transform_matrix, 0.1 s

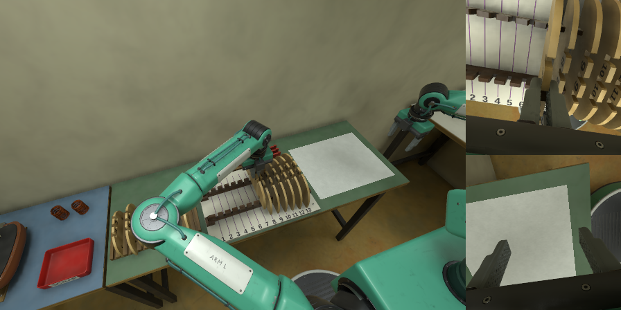R 493 -411 980, 0 0 -100, -100 1 0, 82. L 551 195 968, 0 0 -100, -1 -100 0, 8. Base. Camera 106 392 1646, 63 -17 -76, -31 -95 -5
right matrix: -0.010 -1.000 -0.004 0.493 -1.000 0.010 0.000 -0.411 0.000 0.004 -1.000 0.980; gripper: 0.082
left matrix: 1.000 -0.011 -0.002 0.551 -0.011 -1.000 -0.003 0.195 -0.002 0.003 -1.000 0.968; gripper: 0.008
base: 0.000 0.000 0.000

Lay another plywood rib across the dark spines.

left matrix: 1.000 -0.011 -0.002 0.551 -0.011 -1.000 -0.002 0.195 -0.002 0.002 -1.000 0.964; gripper: 0.006
